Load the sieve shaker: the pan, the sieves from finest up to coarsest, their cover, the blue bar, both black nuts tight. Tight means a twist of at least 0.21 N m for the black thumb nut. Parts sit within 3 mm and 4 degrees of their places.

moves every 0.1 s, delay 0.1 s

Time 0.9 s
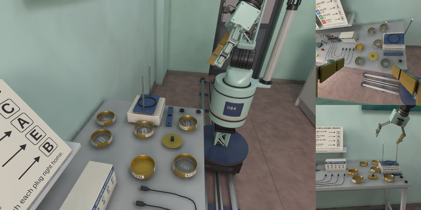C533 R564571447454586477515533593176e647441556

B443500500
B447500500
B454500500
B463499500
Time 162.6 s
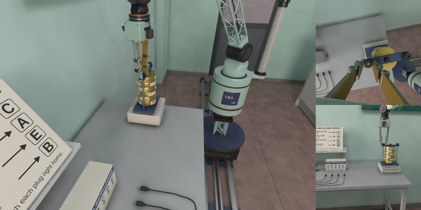C533 R485591472500600500544500590037e577473538

R500500500499460500500
R500500501500461500500
R500500500500461500500
R500500500500466500475
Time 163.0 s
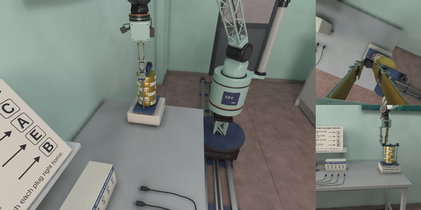C533 R485591472500600500485500599037e577473539

R500500500500479500500
R500500500500490500500
hold
R500500500
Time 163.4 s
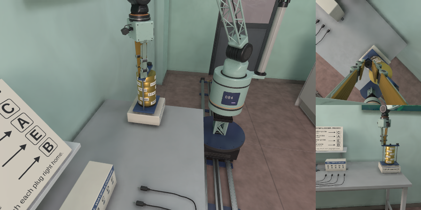C533 R485591472500600500457500590028e577473539

hold
hold
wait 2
R500500500500517500500
R500500500500534500500
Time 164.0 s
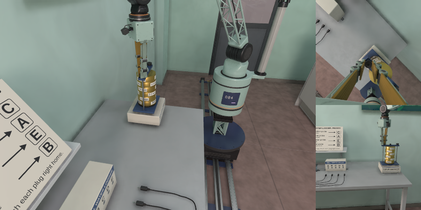C533 R485591472500600500460500592027e577473539

R500500500500540500500
R500500500500540500500
R500500500500539500500
R500500500500539500500
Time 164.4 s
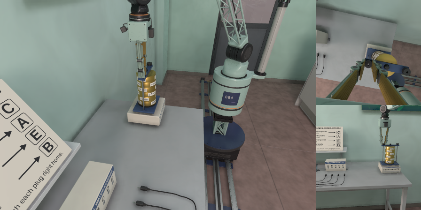C533 R485591472500600500521500598027e577473539

R500500500500540500500
R500500500500540500500
R500500500500540500500
R500500500500539500500
